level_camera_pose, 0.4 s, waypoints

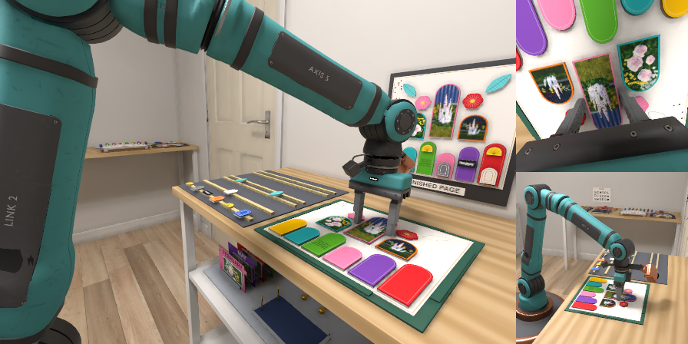R 260 232 497, 0 100 0, -62 0 78, 62. Base. Camera 249, 0 23 97, 100 -1 0
R565558374500600500438500578062 B500500500

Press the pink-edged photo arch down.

R565556374500600500438500578032
